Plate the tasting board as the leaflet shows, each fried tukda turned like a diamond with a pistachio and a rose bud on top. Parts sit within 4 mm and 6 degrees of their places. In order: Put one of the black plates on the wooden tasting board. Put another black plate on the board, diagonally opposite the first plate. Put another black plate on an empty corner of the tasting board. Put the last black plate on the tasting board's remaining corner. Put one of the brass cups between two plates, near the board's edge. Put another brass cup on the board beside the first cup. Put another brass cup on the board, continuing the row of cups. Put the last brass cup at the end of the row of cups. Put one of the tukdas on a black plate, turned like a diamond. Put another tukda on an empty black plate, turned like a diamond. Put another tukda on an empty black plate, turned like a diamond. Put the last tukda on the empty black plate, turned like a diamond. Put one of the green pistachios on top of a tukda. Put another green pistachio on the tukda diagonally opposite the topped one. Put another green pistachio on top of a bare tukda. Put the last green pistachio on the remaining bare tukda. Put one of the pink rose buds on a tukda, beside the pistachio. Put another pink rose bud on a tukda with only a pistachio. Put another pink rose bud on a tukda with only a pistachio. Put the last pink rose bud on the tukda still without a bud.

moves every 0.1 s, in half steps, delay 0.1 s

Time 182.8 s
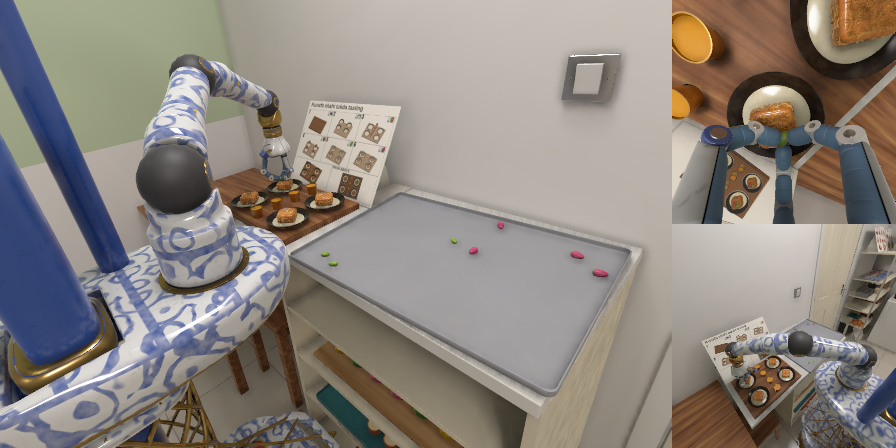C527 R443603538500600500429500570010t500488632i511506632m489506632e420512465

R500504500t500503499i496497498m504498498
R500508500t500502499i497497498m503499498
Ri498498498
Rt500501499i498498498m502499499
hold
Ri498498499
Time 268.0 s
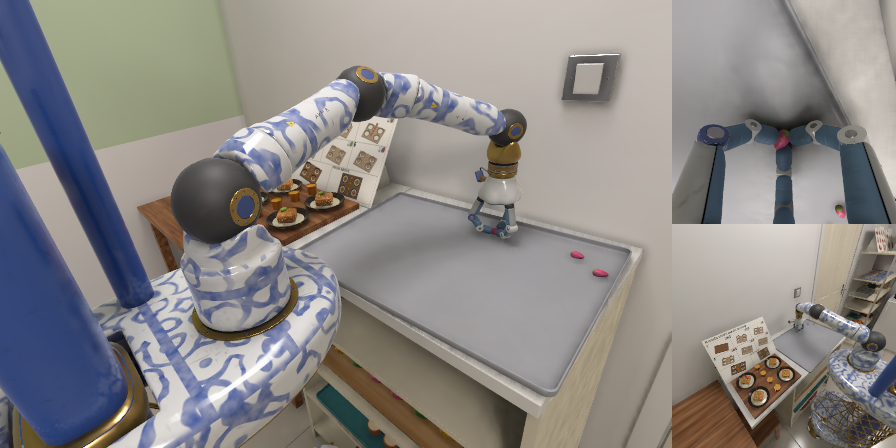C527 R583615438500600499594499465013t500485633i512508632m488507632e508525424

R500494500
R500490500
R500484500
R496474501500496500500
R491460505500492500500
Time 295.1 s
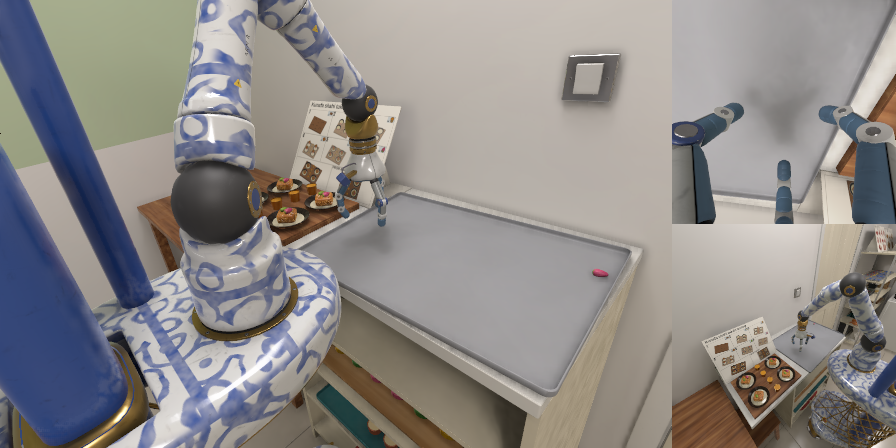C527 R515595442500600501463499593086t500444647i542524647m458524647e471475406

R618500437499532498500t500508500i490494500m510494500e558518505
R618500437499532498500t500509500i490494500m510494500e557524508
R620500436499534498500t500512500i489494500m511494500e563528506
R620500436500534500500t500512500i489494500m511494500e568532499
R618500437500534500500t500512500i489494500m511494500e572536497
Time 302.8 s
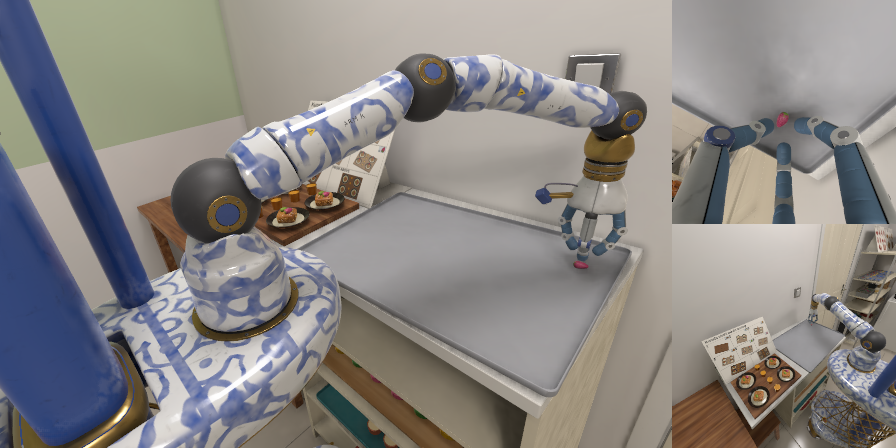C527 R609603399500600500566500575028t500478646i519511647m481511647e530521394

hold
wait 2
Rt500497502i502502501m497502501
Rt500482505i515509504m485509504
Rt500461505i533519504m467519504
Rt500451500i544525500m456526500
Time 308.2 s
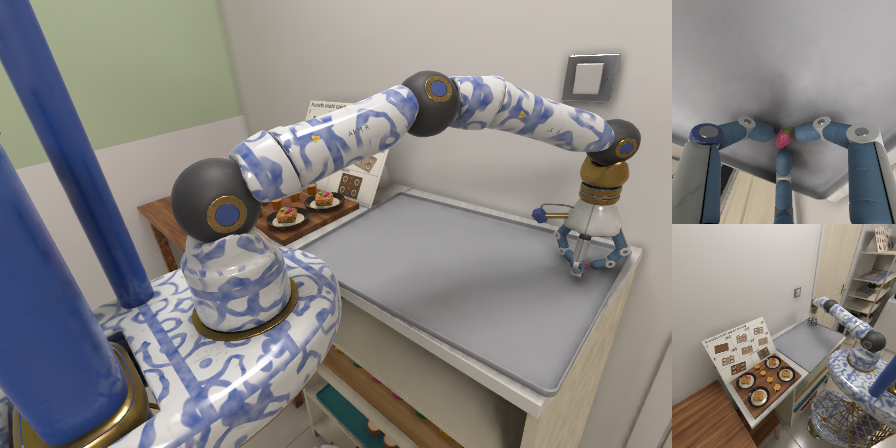C527 R609615398500600500570500572024t500481633i518510632m482510633e532527394

Rt500504500i496498500m504498500
Rt500504500i496498500m504498500
Rt500504500i496497500m504498500
Rt500498500i501500500m502499500
Rt500501498i497498498m503498498
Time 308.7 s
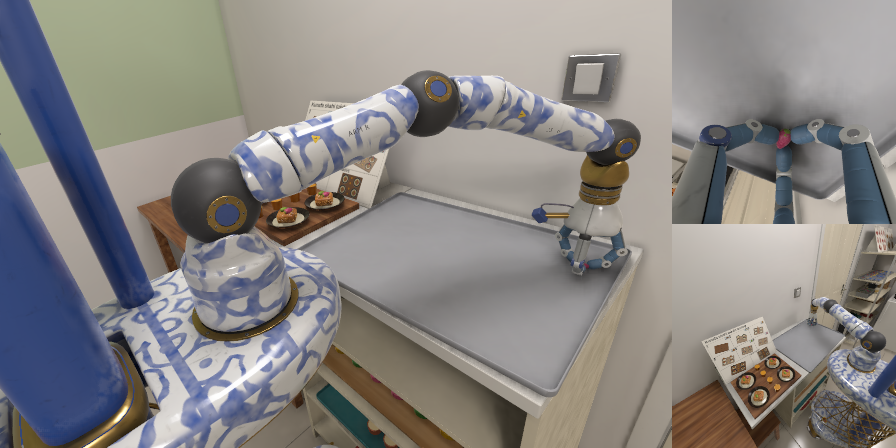C527 R609615398500600500570500572015t500486633i514508633m487508633e531527394

Rt500503497i496497496m504498496
Rm503498497
hold
Ri497498498
hold
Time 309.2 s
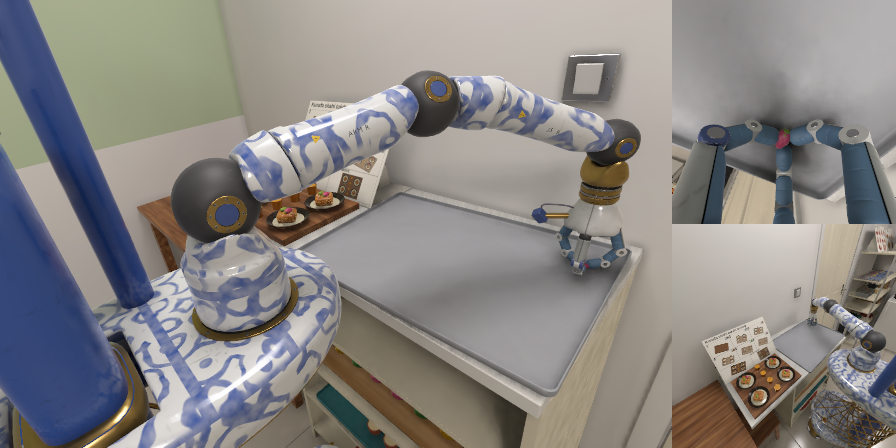C527 R609615398500600500570500572013t500485632i513508632m488507631e532527394

hold
R500496500
R500492500
R500486500
R497480500
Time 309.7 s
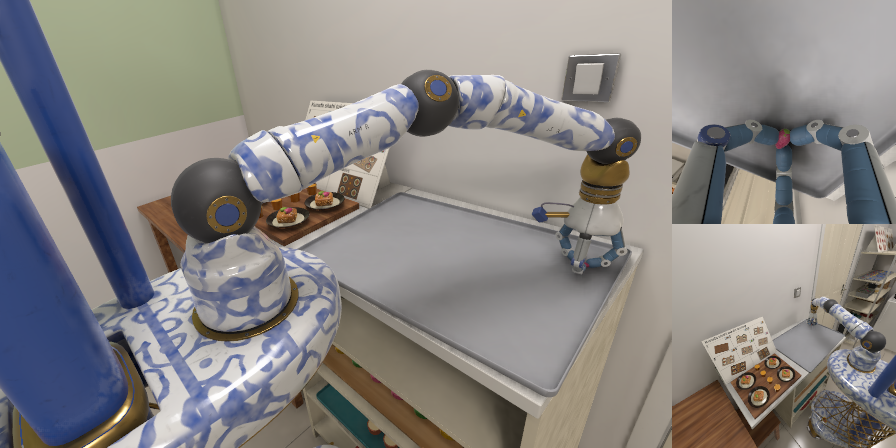C527 R609614398500600500570500572013t500485632i513508632m488507632e531526394

R492470503500498500500
R486460508498496501500i497497498m502498499
R462446523498494501500e465444533
R436440538500490500500e444422549
R413442554500486500500
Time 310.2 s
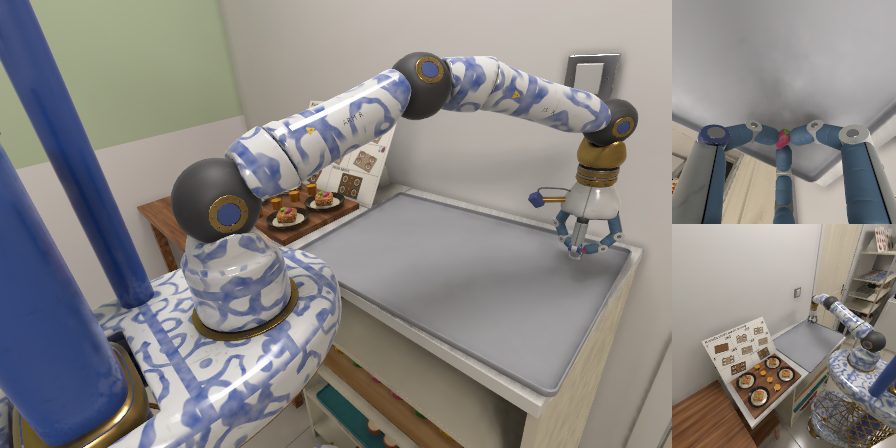C527 R603604402500600500567500574013t500485632i513508632m488507632e524513400

R399454562498484501500
R391468566498482501500
R388478568500480503500
R385488568500478503500e416446533
R387494569498476501500
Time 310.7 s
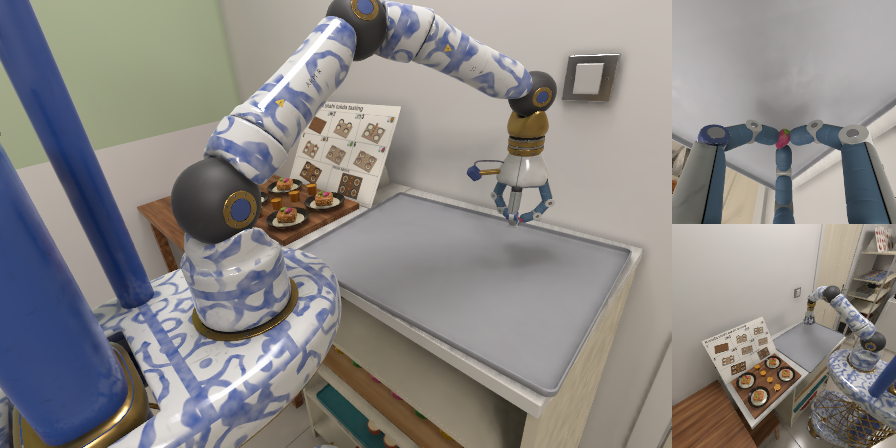C527 R576594418501600500554499584013t500485632i513508632m488507632e501493410

R385498571498474501500
R385500571498472504500t500504498i498496498
R385500568500472503500
R388500568498472501500e429476510
R385500568498470501500e429480510
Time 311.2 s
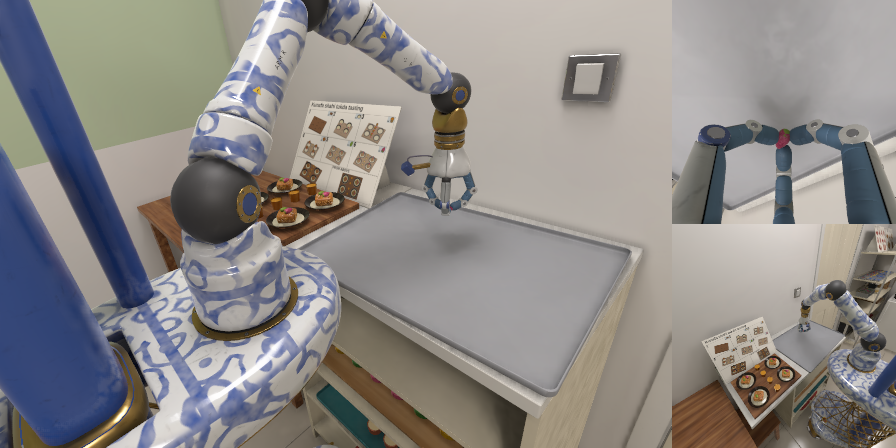C527 R546594436501600500533500595013t500486632i513507632m488507632e481484413

R388500568500470503500e437484507
R388500568500470503500e440486504
R387500569500468500500e441490503
R385500571500468500500e444494503
R385500568500470503500e447498507
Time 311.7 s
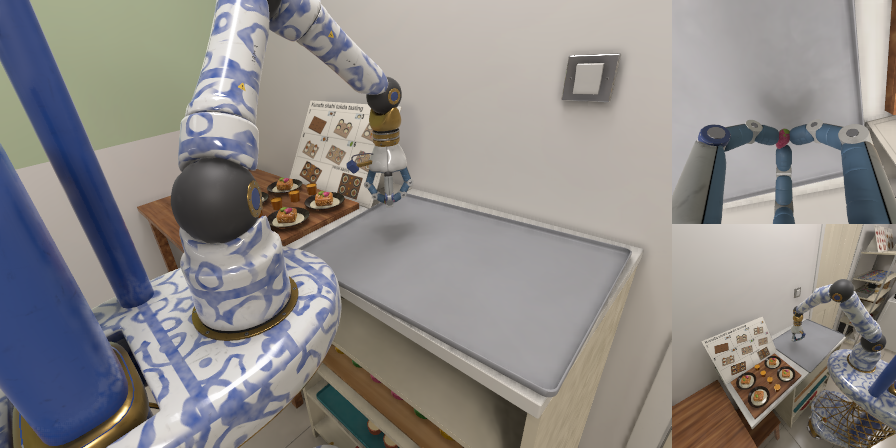C527 R516594454501600500505500600013t500486632i513507632m488507632e464480415

R387500566500470503500e449502507
R390500567501470502500e451506508
R388500568501470502500
R385500568500470500500
R387500566500472500500
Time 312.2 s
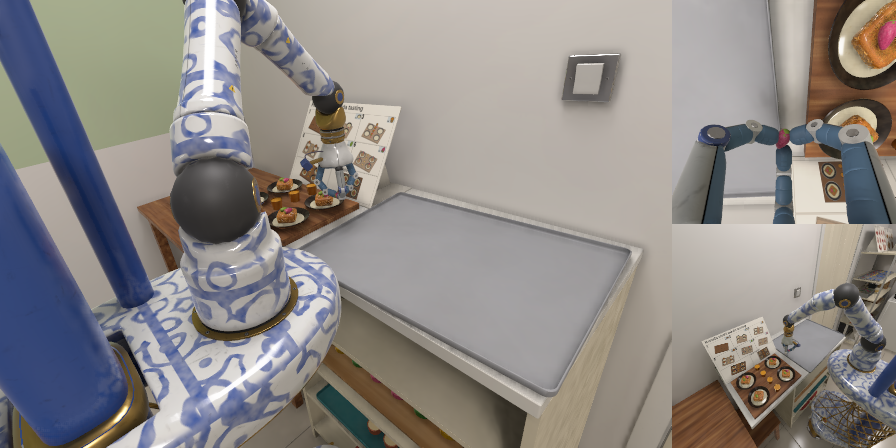C527 R486594472500600499477501597013t500486632i513507632m488507632e451483417

R390500567501474502500
R388500568501474502500e455530520
R388498568501476502500e453534522
R387498566501478502500e457538523
R387500566501478502500t500503498i497497499m501498499e461544525
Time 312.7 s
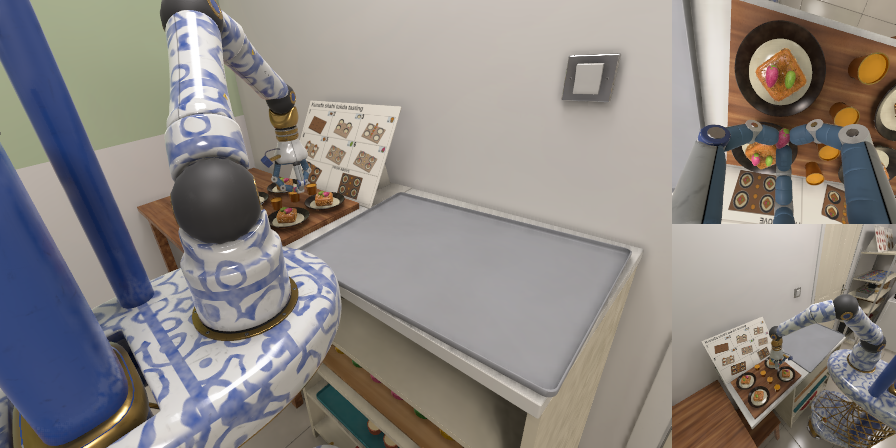C527 R456594490500600499455501589013t500486632i513507632m488507632e439491423

R390504567501480502500e462554530
R391508566501484502500
R400514561503486500500
R414518553503490500500
R439524538501494502500
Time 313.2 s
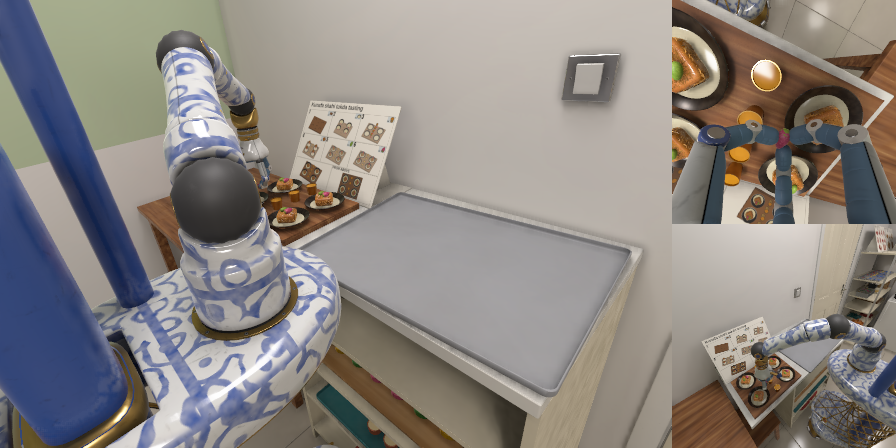C527 R428596507501600499441501581013t500485632i513507633m488506632e430508432

R463526524501496502500
R486516511
hold
hold
R500500500501500502500
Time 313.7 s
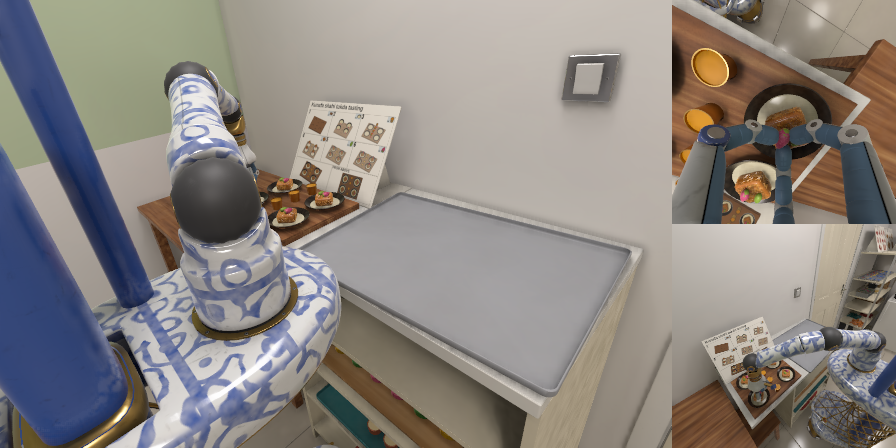C527 R421600511500600499439501579013t500485632i513507633m488506632e429515434

R500500500
R503502500501498502500m500499500
R506508501501496502500i498498498
R504514502502496499500t500502499
R504514502
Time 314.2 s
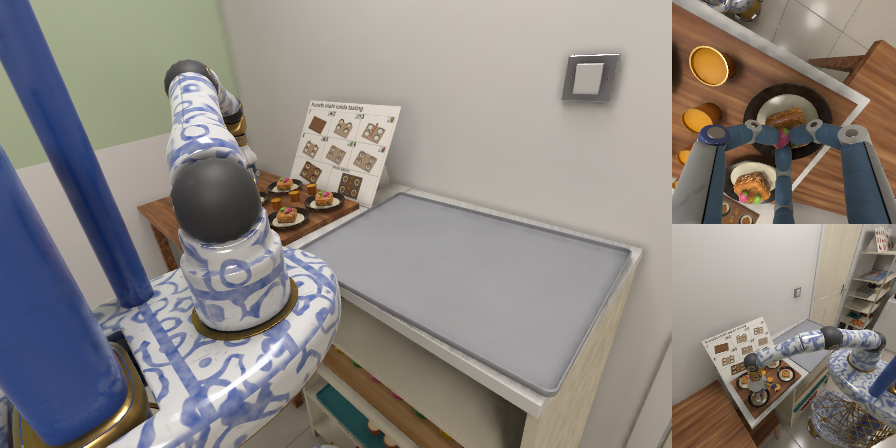C527 R421602511499600500438500578013t500485632i513508632m487507632e430515434

R501512502500498500500i499498499
R502508499
R500504500
R500502500
hold
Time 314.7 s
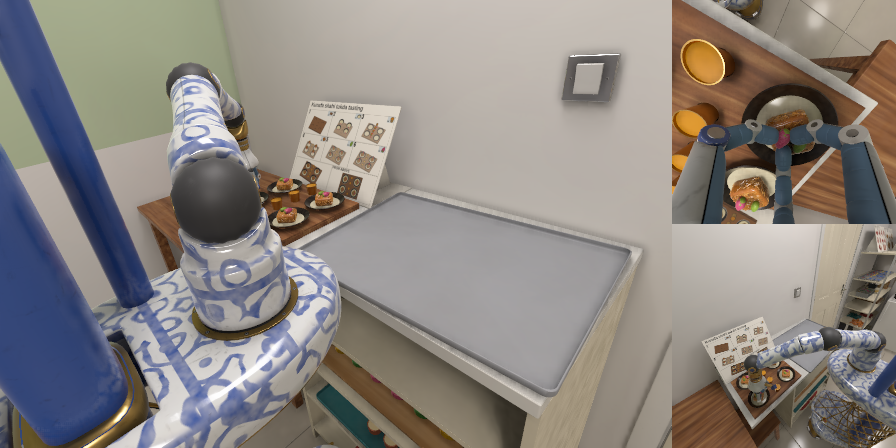C527 R421604512500600500437500578014t500485632i513508632m487507632e430516435

Rm500499500
hold
Rt500501500i499499500m500499500
Rt500500499i499500500m501500500
Rt500499500i501500500m499501500
Rt500498500i502501500m498501500
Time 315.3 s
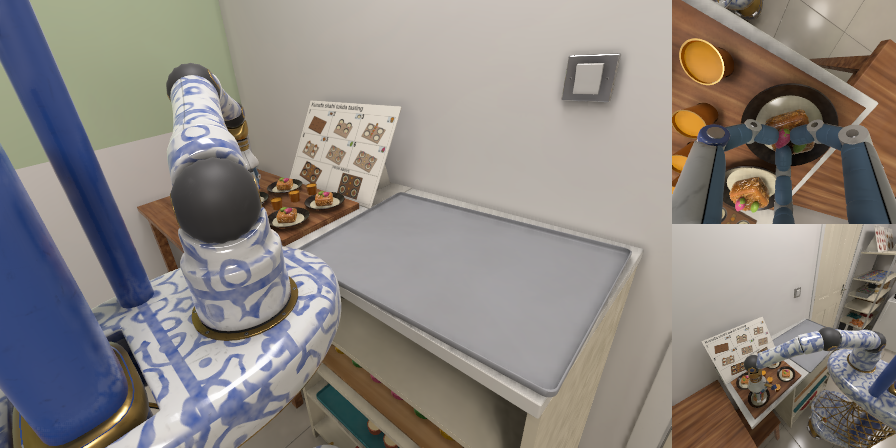C527 R421604512500600500437500578015t500484632i513508633m487507633e430516435

Rt500498500i503501500m497501500
Rt500497500i503501500m497502500
Rt500497500i503501500
Ri501501500m498502500
Rm499501500
hold
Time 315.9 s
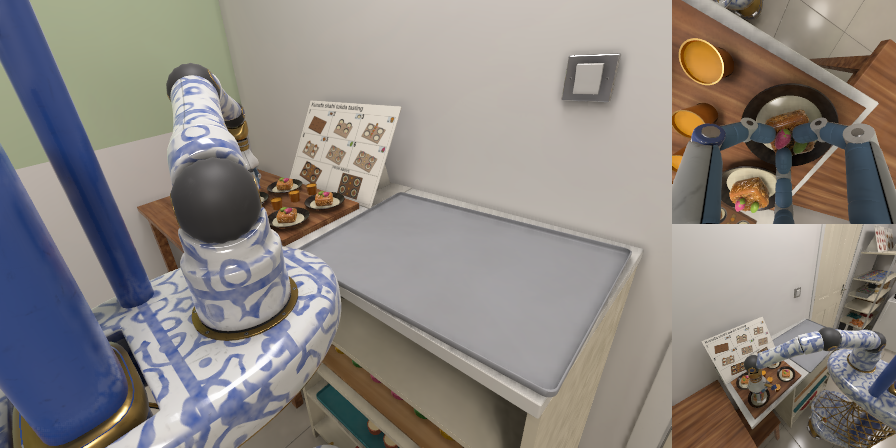C527 R421604512500600500437500578023t500480632i517510633m483510633e430516435

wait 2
R500484500
R507470499
R534460498
R568462499i501500500
R595470501
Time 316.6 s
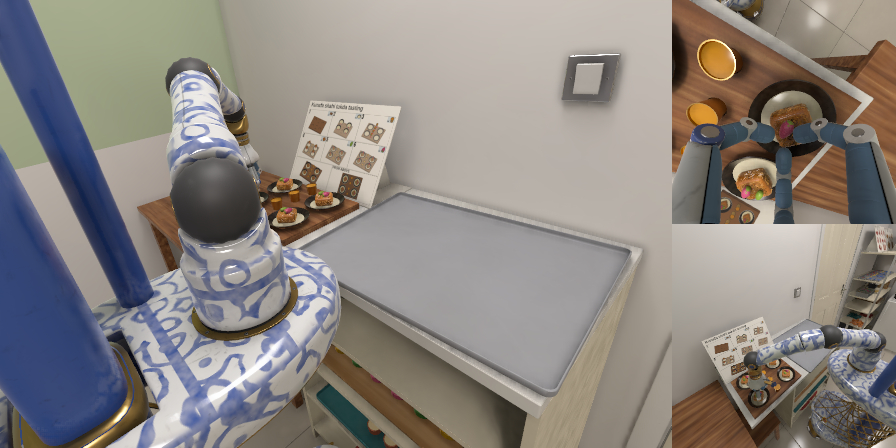C527 R426598512500600500437499578023t500480632i517510633m483510633e433510434

R605480501
R588490499e532490502
R561496500e520498502
R528498500e510500503
R513500500e504500502
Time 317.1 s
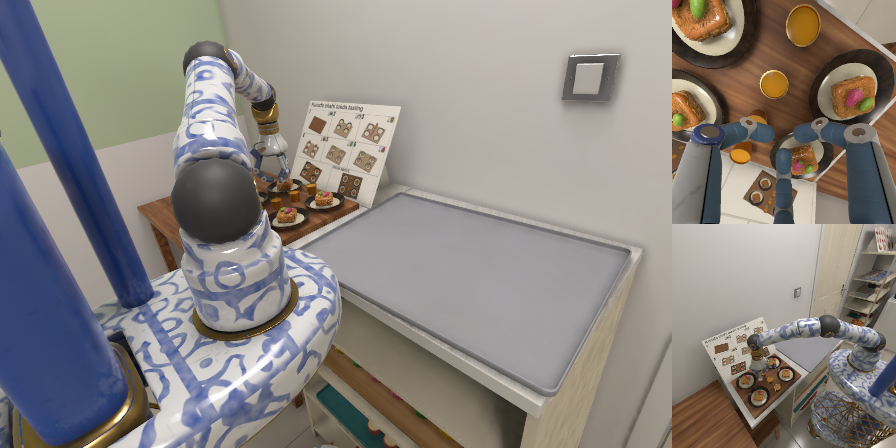C527 R447594512499600500437499578024t500480633i517510633m483510633e441507434

hold
hold
hold
B500504500
B500513500
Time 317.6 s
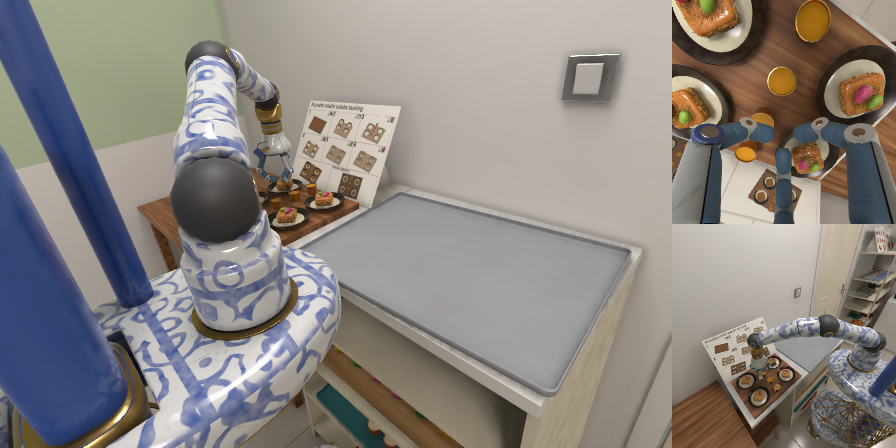C527 R448594512499600500437499578024t500480633i517510633m483510633e441507435

B500522500
B500530500
B499535500
B499539500
B500541500
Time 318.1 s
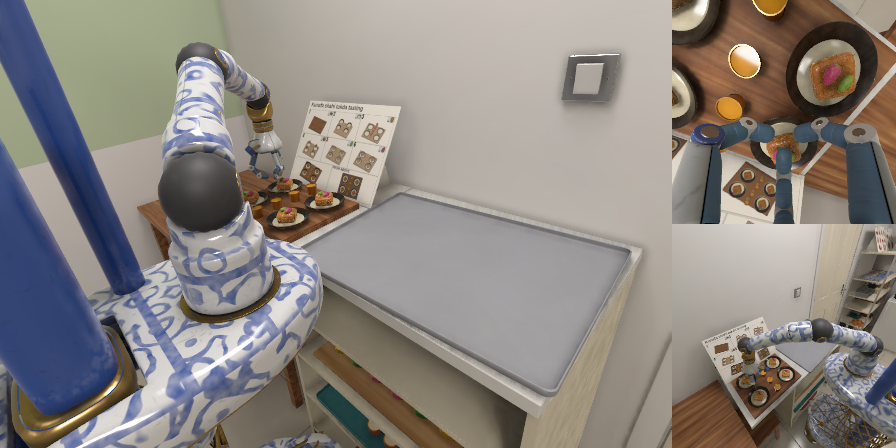C527 R437594524499600500437500578024t500480633i517510633m483510633e430507447

R498500501 B500539500
B500535499
B500528499
B500520500
B500511500
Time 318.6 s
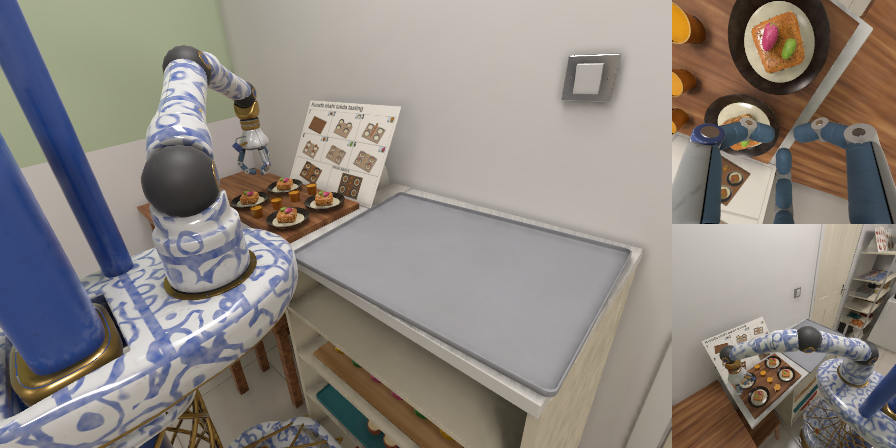C527 R426595537500600500437500578024t500480633i517510633m483510633e420508459

hold
hold
hold
hold
R520500499
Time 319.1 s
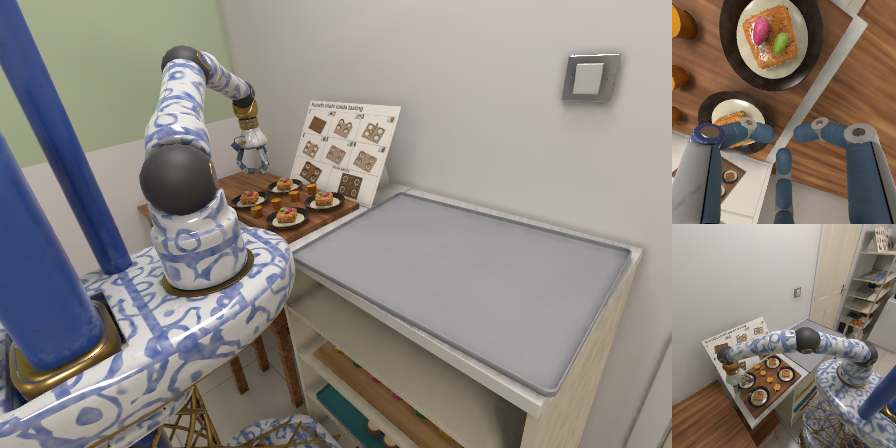C527 R425594538499600500437500578024t500480633i517510633m483510633e419507460

R541500500
R565506502
R575514502
R567520501
R544522501
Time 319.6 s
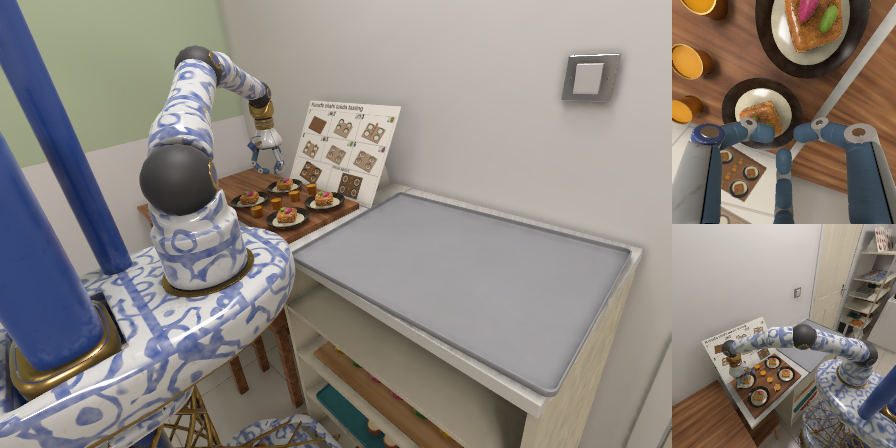C527 R441597538499600500437499578024t500480633i518510633m483510633e427509462

R521514501
hold
hold
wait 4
R498500501
hold
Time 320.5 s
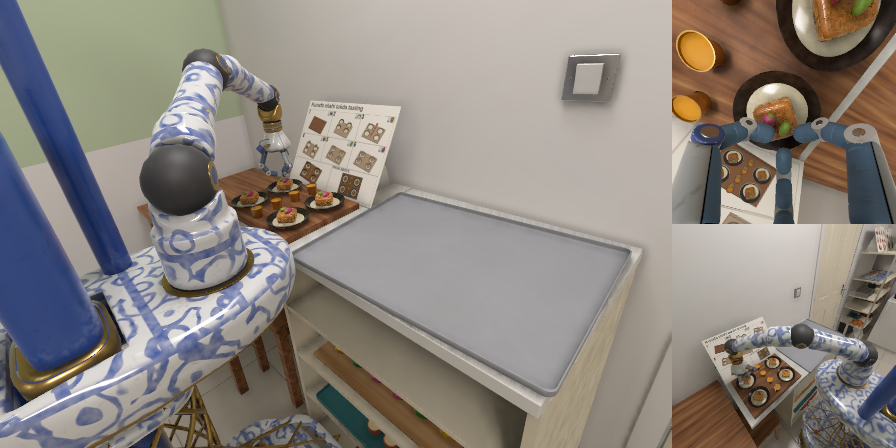C527 R444599538499600500437500578024t500480633i518510633m483510633e428510462

hold
hold
R507498492
R513496484500500497500
R518494478
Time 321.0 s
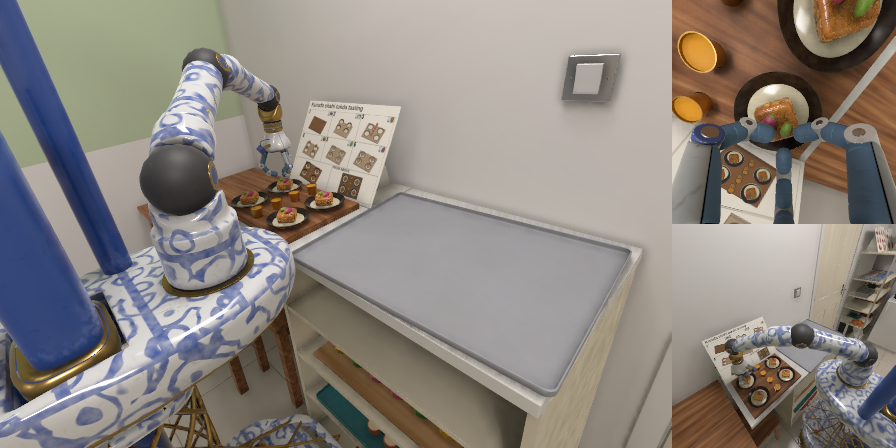C527 R445599537500600500437500578024t500480633i518510633m483510633e428508461

R517494479
R513496487
hold
hold
hold
R499486498t500494500i505503500m495503500
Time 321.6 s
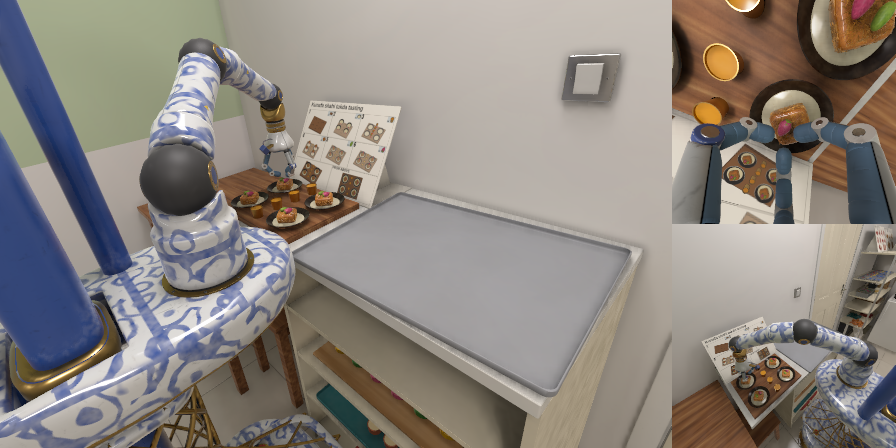C527 R447598534501600500437500578024t500480633i518510633m483510633e429505460

R499470496t500489501i509505500m490506500
R499450486t500486504i513508505m486508505
R497436474t500486509i515509512m484509512
R496422453t500488511i512507512m488507512e484432454
R494414428e479416435
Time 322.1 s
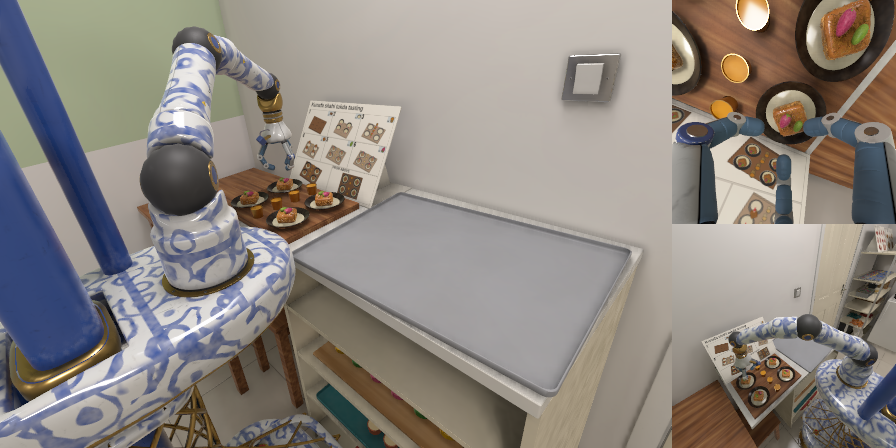C527 R447587530501600501437500578059t500463639i533519641m467519641e427494453

R489418406
R488430395t500498501
R489444389t500499500
R489454383t500499500
R488466379
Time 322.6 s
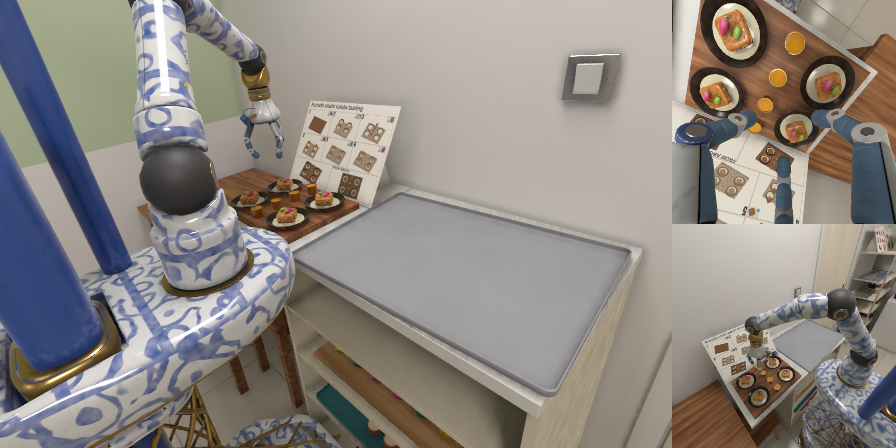C527 R444568504500600502437499578070t500457645i537522646m463521645e425471428

R487474378
R487482375
R487490378
R489504389496500501500
R492516407
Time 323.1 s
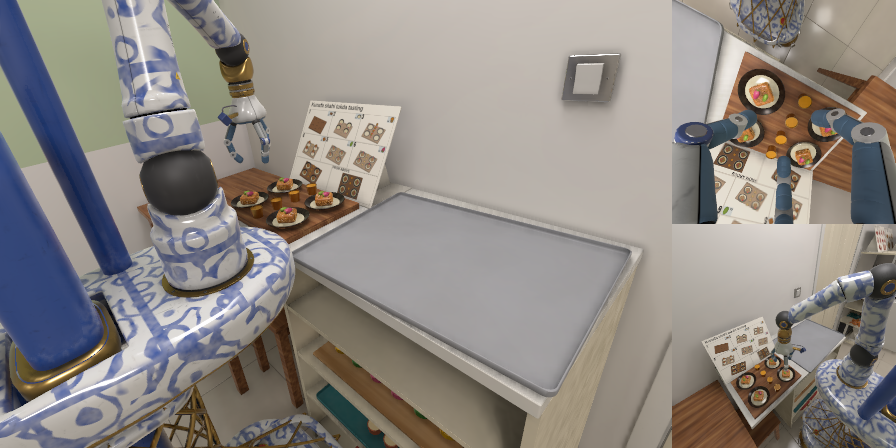C527 R441563472500600502437499578070t500457645i537522646m463521646e433460398

R494526438
R497528464
R497520487
hold
hold
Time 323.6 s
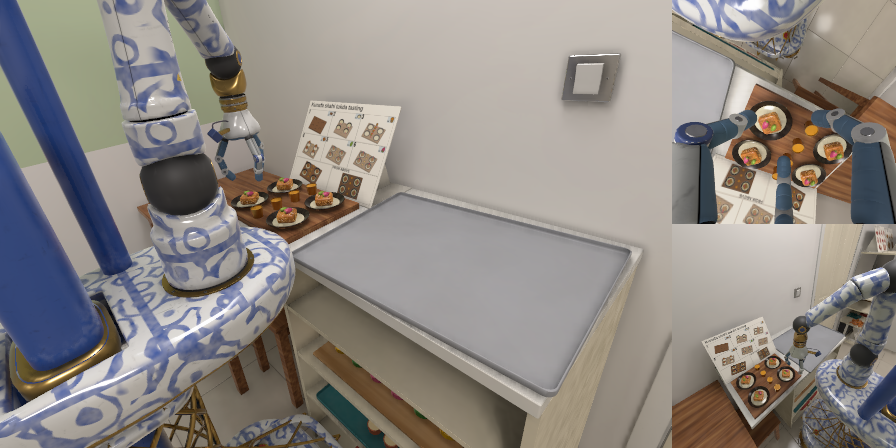C527 R440569460500600500437500578070t500457645i537522646m463521646e435459393

hold
hold
hold
hold
hold
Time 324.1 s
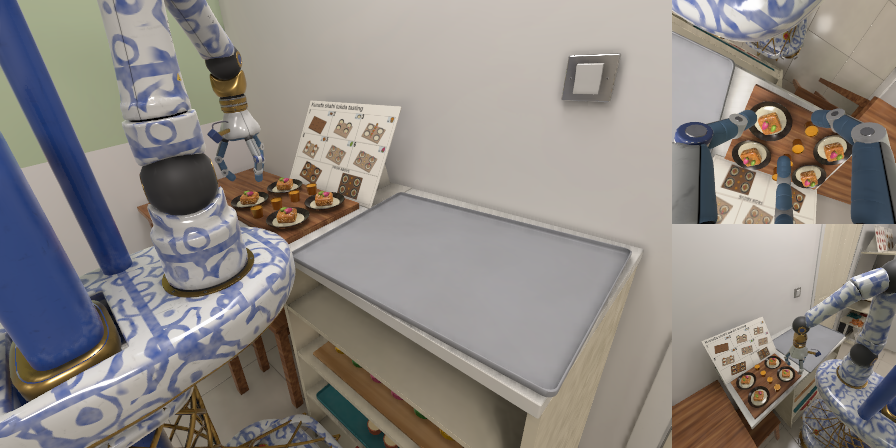C527 R440569460500600500437500578070t500457645i537522646m463521646e435459394

hold
hold
hold
hold
hold
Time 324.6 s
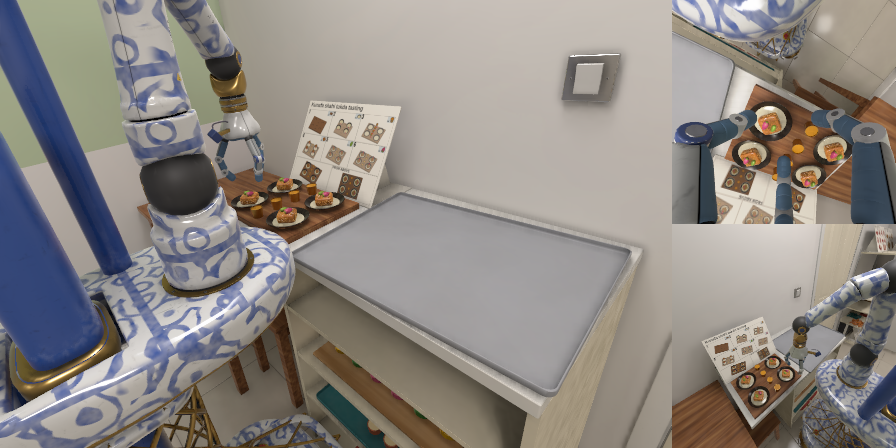C527 R440569460500600500437500578070t500457645i537522646m463521646e435459394

done
